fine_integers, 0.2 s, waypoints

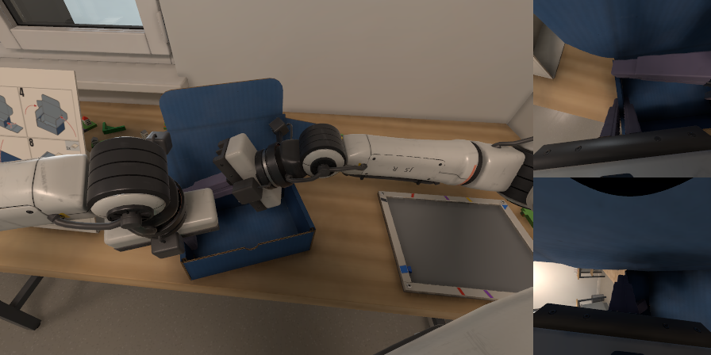R 475 0 89, 38 79 -47, -20 -43 -88, 0. L 416 16 35, 32 -3 -95, -11 -99 0, 9. Base. Camera 144 -30 443, 65 -26 -71, -37 -93 0
47548,-25,8894,-20223,4585,-2776,0,41612,1624,3541,30820,-1736,5018,936,0,0,0

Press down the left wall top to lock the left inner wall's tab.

47482,-472,7013,-20370,4654,-2717,452,41544,1627,3283,30816,-1749,4904,822,-3,0,-3
